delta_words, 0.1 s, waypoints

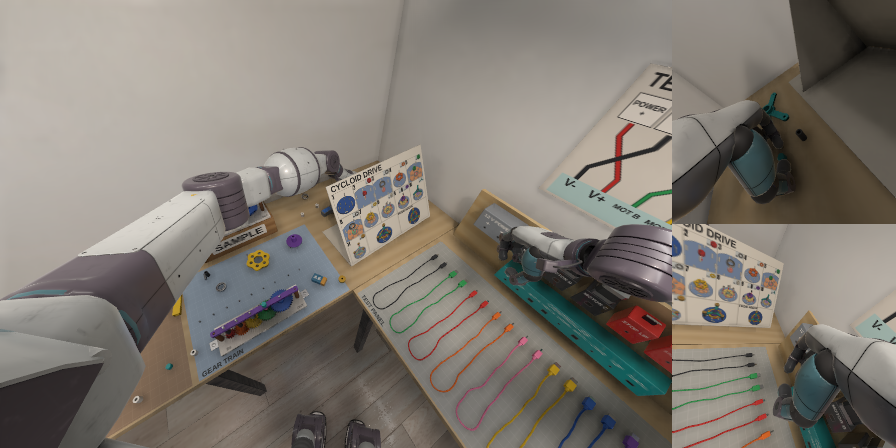R 425 497 281, 0 100 0, 14 0 99, 11, tips 24 36 133, 26 80 135, 9 54 93. L 70 712 761, 0 100 0, -85 0 -53, 10, tips 24 -36 133, 26 -80 134, 9 -54 93. Base. Head 9 50. Camera 710, 0 76 65, 100 0 0

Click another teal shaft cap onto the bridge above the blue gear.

R down 1 away 1 open 1t500500500i500500500m500500500 L left 1 down 3 near 1 tipaway 0t500501500i501499501m500500500 B500500500
